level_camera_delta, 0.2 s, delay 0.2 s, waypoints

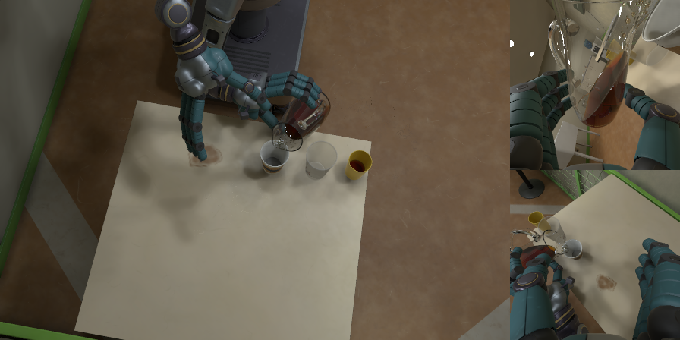R -11 1415 639, 40 74 -54, -80 0 -60, 202, tips 0 -119 232, 37 116 235, 0 116 235, -37 116 235. L 227 1579 764, 95 -1 -31, -13 90 -42, 110, tips 0 73 232, 37 -60 235, 0 -65 234, -37 -62 234. Camera 1701, 4 94 34, 100 -4 0

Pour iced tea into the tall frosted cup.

R500500500t500500500i500500500m500500500r500500500 L499488500506500495486t500463495i500516498m500516499r500517498
